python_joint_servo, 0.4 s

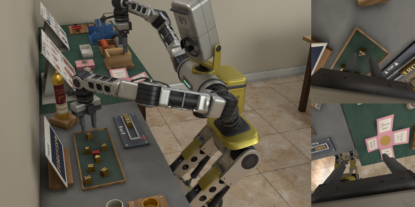R joints 166 60 -129 99 -52 115 -145, 319 -340 266, 0 0 -100, 0 -100 0, 110. L joints 108 3 -108 55 -65 87 -17, 539 19 61, -1 0 -100, -91 -42 1, 37. Torso joints 233. Base. Camera 590 1306 823, -22 -86 -46, -97 26 -2
right.servo_j([2.902, 1.048, -2.251, 1.724, -0.908, 2.012, -2.534])
right.gripper.move(0.110)
left.servo_j([1.893, 0.060, -1.890, 0.962, -1.130, 1.526, -0.303])
left.gripper.move(0.037)
torso.move(0.233)
base.move(0.000, 0.000, 0.000)

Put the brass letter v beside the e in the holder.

left.servo_j([1.872, 0.058, -1.899, 0.963, -1.146, 1.499, -0.304])
